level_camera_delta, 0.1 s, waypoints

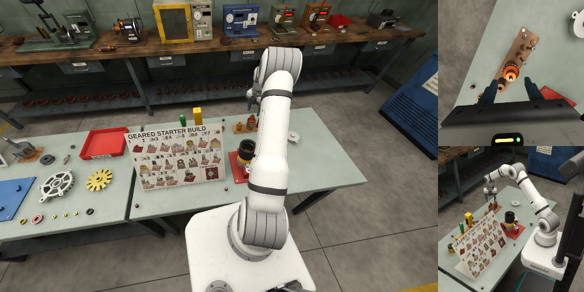R 204 636 734, 0 100 0, 70 0 -71, 58. Base. Head -15 53. Camera 782, 0 80 60, 100 0 0

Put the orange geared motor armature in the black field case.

R499539500500500500484 B500500500 E500500
